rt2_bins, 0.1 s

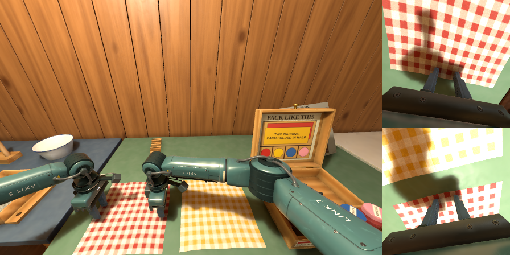R 439 90 15, 0 0 -100, -100 1 0, 36. L 442 314 16, -1 0 -100, -100 1 1, 36. Base. Camera 121 -3 513, 88 -3 -46, -4 -100 0

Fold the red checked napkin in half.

0 128 128 127 128 128 128 172 128 128 127 128 128 128 172 128 128 128
